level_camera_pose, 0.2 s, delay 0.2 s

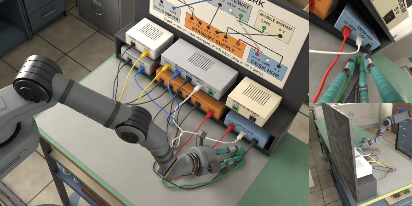R 345 1234 719, 85 34 40, 30 -94 14, 28. Base. Camera 1257, 3 80 60, 100 -4 0
R586809430585534540530406514028 B500500500

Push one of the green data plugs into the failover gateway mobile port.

R586810430585534540531406515028
